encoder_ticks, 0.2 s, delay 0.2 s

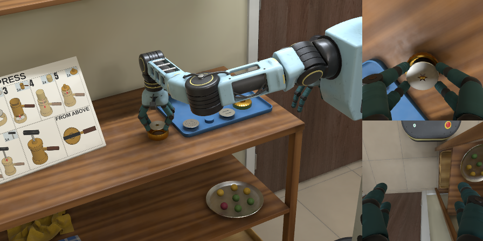R joints 22 9 -39 104 23 -115 -45, 406 -63 -25, 0 0 -100, 0 100 0, 112, tips 19 -66 131, 19 66 131, -19 66 131, -19 -66 131. L joints 29 79 -32 84 -99 87 63, 427 535 44, 0 0 -100, 44 90 0, 41, tips 18 29 131, 19 -28 131, -19 -30 131, -19 29 131. Torso joints 647. Base. Camera -991 1034 948, 79 -33 -51, -41 -91 -5
2303,2146,1604,3231,2304,738,1536,112,19,-66,131,19,66,131,-19,66,131,-19,-66,131,2375,2950,1686,3002,919,3032,2767,41,18,29,131,19,-28,131,-19,-30,131,-19,29,131,647,0,0,2048

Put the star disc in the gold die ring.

2303,2146,1604,3231,2304,738,1536,112,19,-66,131,19,66,131,-19,66,131,-19,-66,131,2370,2946,1683,2999,916,3023,2766,39,18,29,131,19,-28,131,-19,-30,131,-19,29,131,647,0,0,2048
